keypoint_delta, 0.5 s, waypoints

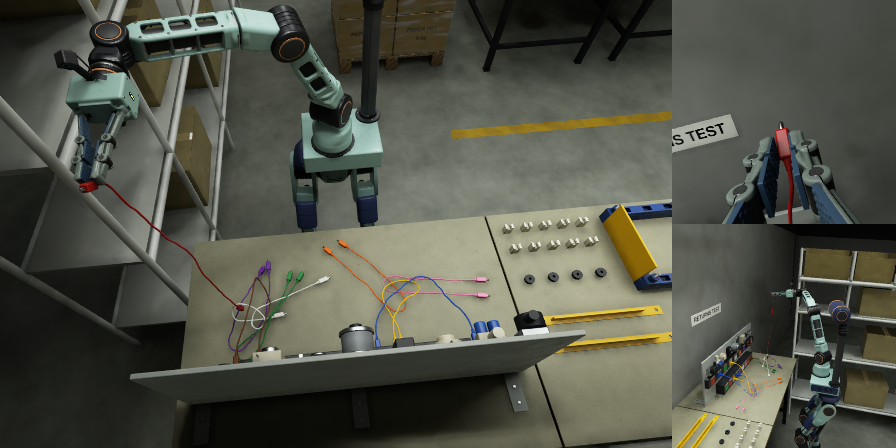R -411 490 410, 9 14 -99, -100 -1 -9, 13. Base. Camera 1164, -3 85 53, 100 3 0

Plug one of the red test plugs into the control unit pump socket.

R492440510490475497515475499 B500500500
